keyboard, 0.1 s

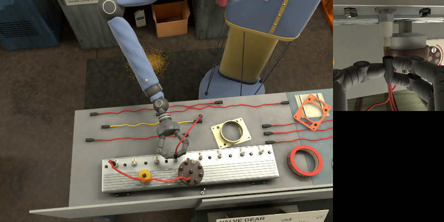R 7 1199 311, 26 6 -96, 96 -11 26, 9, tips 0 -17 158, 15 15 159, -15 16 159. Base. Camera 1350, -3 91 41, 100 3 0

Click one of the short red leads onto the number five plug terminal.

> f4 s1 x9
